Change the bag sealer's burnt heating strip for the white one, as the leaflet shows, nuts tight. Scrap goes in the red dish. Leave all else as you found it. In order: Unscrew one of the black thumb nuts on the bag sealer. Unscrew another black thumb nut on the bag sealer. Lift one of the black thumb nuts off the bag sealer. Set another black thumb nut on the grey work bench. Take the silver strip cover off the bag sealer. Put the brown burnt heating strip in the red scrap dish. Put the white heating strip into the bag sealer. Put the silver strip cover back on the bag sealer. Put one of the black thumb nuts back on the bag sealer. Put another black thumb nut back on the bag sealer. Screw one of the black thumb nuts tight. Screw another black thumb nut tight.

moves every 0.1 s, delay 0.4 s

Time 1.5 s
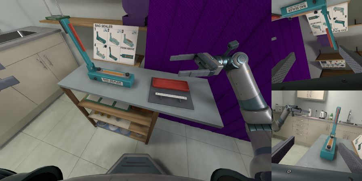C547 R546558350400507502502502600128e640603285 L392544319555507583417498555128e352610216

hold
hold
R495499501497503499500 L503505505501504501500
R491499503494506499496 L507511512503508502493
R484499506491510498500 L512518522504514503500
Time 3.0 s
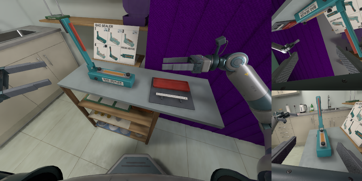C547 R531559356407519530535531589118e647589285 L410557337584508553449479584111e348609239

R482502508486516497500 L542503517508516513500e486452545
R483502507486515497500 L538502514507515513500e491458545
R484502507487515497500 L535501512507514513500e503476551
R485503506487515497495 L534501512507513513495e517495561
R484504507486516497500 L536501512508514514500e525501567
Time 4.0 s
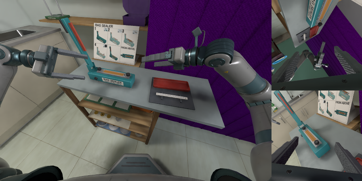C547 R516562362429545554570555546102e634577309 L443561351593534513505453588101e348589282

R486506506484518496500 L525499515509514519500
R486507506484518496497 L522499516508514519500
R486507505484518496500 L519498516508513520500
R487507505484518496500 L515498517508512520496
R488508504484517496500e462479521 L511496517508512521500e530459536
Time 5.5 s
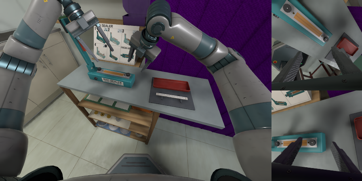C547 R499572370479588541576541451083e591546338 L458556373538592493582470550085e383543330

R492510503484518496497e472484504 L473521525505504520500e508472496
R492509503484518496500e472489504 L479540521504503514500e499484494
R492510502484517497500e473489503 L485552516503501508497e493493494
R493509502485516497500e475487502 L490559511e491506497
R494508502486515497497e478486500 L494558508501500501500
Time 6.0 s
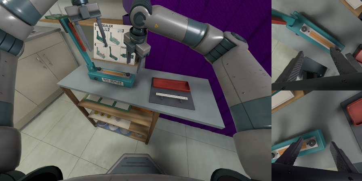C547 R496576372491597524563524426075e582535340 L447553383508600498591494542076e389523330

R495506502489513498500e479490501 L497550505
R496504501492510498500 L498537503
L499522501
R500500499498503500500 L501510500
hold
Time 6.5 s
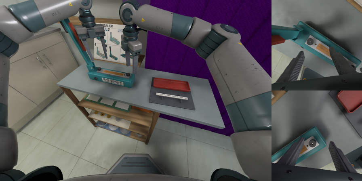C547 R493580373499600504545504411072e572529340 L443575389500600500591500541073e386525328

hold
hold
hold
hold
hold
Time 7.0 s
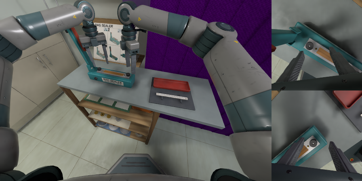C547 R492581373500600500540500408072e570529341 L443581389500600500591500541073e384528328

R502499498 L502497498
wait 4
R496505500500499500486 L495504499500500501486
R492511500500499500473 L489510500500500501473
R489515500 L485515501
R489517500 L484517501499500500497
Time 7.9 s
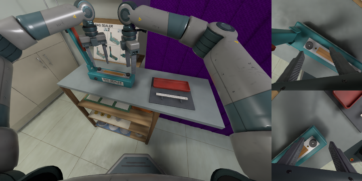C547 R493581373500600500540500408072e570529341 L443581389500600500591499541073e385528328

R492515500 L487515501
R494513500500499500495 L492513500500500500497
R497512499 L496512500
R498511499 L498511499
L499508499
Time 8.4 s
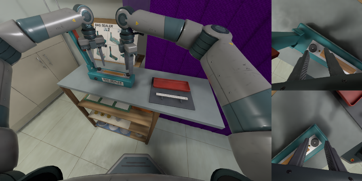C547 R489586374500600500541500409045e567532341 L438586390500600500591500541043e382531327

R500504499
hold
hold
R501499499500501500460 L501499499500500500460
hold
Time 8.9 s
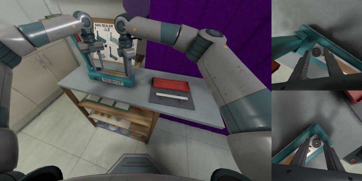C547 R488591374500600500542500409040e566534342 L436591390500600500591500541040e380533327

hold
hold
hold
hold
R501499499500477501500 L501499499500476501500
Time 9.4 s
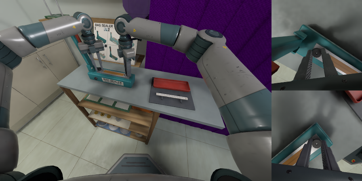C547 R488591374500600500541500409025e566535342 L436591390500600500591500541025e380533327

R501499499500453501500 L501499499500453501500
R501499499500435501500 L501499499500435501500
R501499499501428500500 L501499499500428501500e503496501
R501499499501426500500 L501499499500426501500
R501499499501425501500 L500499499500425501500
R501499499500424501500 L500499499500425501500e503493500
R501499499500428501500 L500499499500428501500
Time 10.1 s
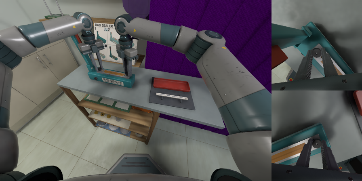C547 R488591374500600499579500439025e566536342 L436591390500600500562500579025e381533327

R501499499500448501500 L500499498500447501500
R501499499500474501510 L500499498500474501510
R501499499500511501509 L501499498500511501509
R501499499500541501500 L501499498500542500500
R501499499500562500500 L501498499500562500500
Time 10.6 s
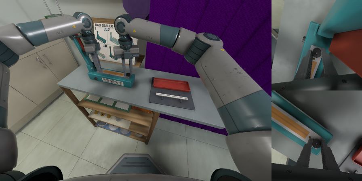C547 R488591374500600500594500535025e565538343 L436591390500600500465500594025e381530326

R501499499500571500500 L501498499500571500500
R501499499500574500500 L501499499500574500500e503504503
R501499499500575500500 L501499499500575500500
R501499499500575500500 L501499499499575500500
R501499499500571500500 L501499499500571500500
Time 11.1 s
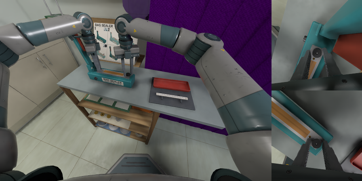C547 R488591374500600500600500504034e566537342 L436591390500600500496500600034e380531326

R500498499500552500500 L501499499500552500500
R501498499500526500466 L501499499500526500466
R501499498500489500500 L501498499500489500500
R501499499500458500500 L501498499500458500500
R501499499500438500500 L501498499500438501500e503495501
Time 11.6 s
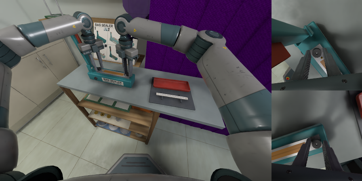C547 R488591374500600500556500417034e566534342 L436591390500600500583500556034e380533327

R501499499500429500500 L501498499500429501500
R501499499500426500500 L501498499500426501500
R501499499500425500500 L500499499500425501500
R501499499500425500500 L500499499500425501500e503493500
R501499499500429500500 L500499499500429501500
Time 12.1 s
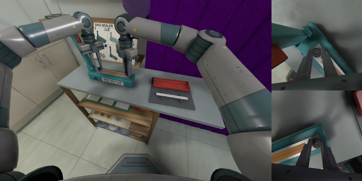C547 R488591374500600500579500439025e566535342 L436591390500600500561500579025e381532327

R501499499500448500500 L500498498500448501500
R501499499500474500510 L501498498500474501510
R501499499500511500509 L501498498500511500509
R501499499500542500500 L501498498500541500500
R501499499500562500500 L501499499500562500500
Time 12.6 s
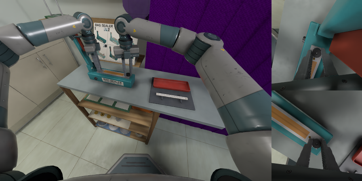C547 R488591374500600500594500535025e565537342 L436591390500600500466500594025e381530326

R501499499500571500500 L501499499500571500500
R501499499500574500500 L501499499500574500500e502504502
R501499499500575500500 L500499499500575500500
R501499499500575500500 L500499499500575500500
R501499499500571500500 L501499499500571500500
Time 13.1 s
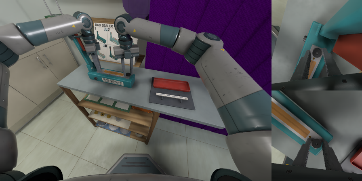C547 R488591374500600500600500504034e566536342 L436591390500600500496500600034e381531327

R501499499500552500500 L501499499500552500500
R501499498500526500466 L501499499500526500466
R501499498500489500500 L501499499500489501500
R501499498500458500500 L501499499500458501500
R501499499500438500500 L501499499500438501500e503496501
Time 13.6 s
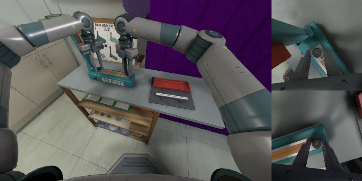C547 R488591374500600500556500417034e566534342 L436591390500600500583500556034e380533327

R501499499500429500500 L501499499500429501500
R501499499500426501500 L501499499500426501500
R501499499500425501500 L501499499500425501500
R501499499500425501500 L501499499500425501500e503493500
R501499499500428501500 L501499499500429500500
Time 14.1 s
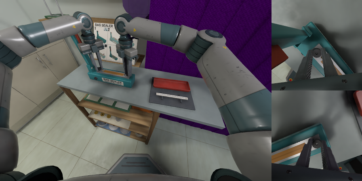C547 R488591374500600500579500439025e566535342 L436591390500600500561500579025e381532327

R501499499500448501500 L501499498500448500500
R501499499500474501510 L501499498500474500510
R501499499500511501509 L501499498500511500509
R501499499500542501500 L501499498500542500500
R501499499500562500500 L501498499500562500500
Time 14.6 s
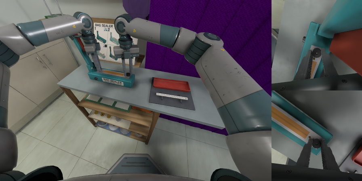C547 R488591374500600500594500535025e565537342 L436591390500600500465500594025e381530326

R501499499500571500500 L500498499500571500500
R501499499500574500500 L500498499500574500500e503504503
R501499498500575500500 L500499499500575500500
R501499498500575500500 L501499499500575500500
R500498499500571500500 L501499499500571500500
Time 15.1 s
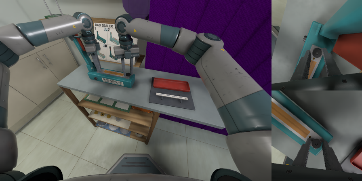C547 R488591374500600500600500504034e566537342 L436591390500600500496500600034e380532327

R500498499500552500500 L501499499500552500500
R501499499500526500466 L501499499500526500466
R501499499500489500500 L501498499500489501500
R501499499500458500500 L501498499500458501500e504496502
R501499499500438500500 L501498499500438501500
